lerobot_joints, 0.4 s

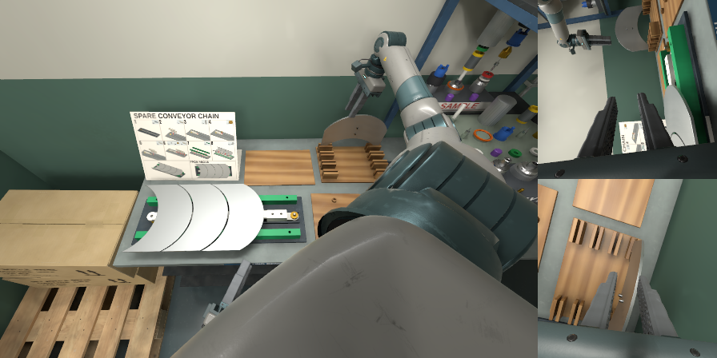R joints 8 60 26 68 -124 101 92, 432 -803 269, 15 7 -99, 83 -55 9, 30. L joints 15 31 -93 105 68 28 38, 282 -126 164, 39 -92 2, 1 -2 -100, 30. Torso joints 896. Base. Head -43 54. Camera 107 -53 851, 43 -40 -81, -68 -73 0
{"right_j1.pos": 8.4, "right_j2.pos": 59.8, "right_j3.pos": 25.6, "right_j4.pos": 67.9, "right_j5.pos": -124.5, "right_j6.pos": 100.7, "right_j7.pos": 92.1, "right_grip.pos": 24, "left_j1.pos": 14.6, "left_j2.pos": 30.6, "left_j3.pos": -93.0, "left_j4.pos": 105.5, "left_j5.pos": 67.8, "left_j6.pos": 27.7, "left_j7.pos": 38.3, "left_grip.pos": 24, "t1.pos": 896.2, "forward.pos": 0.0, "left.pos": 0.0, "turn_left.pos": 0.0, "pan.pos": -43.0, "tilt.pos": 54.3}

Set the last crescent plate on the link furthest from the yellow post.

{"right_j1.pos": 28.5, "right_j2.pos": 65.6, "right_j3.pos": 2.8, "right_j4.pos": 44.2, "right_j5.pos": -128.1, "right_j6.pos": 97.2, "right_j7.pos": 90.3, "right_grip.pos": 24, "left_j1.pos": 14.6, "left_j2.pos": 30.6, "left_j3.pos": -93.0, "left_j4.pos": 105.6, "left_j5.pos": 67.8, "left_j6.pos": 27.7, "left_j7.pos": 38.3, "left_grip.pos": 24, "t1.pos": 895.5, "forward.pos": -0.1, "left.pos": 0.0, "turn_left.pos": 0.0, "pan.pos": -42.9, "tilt.pos": 54.3}
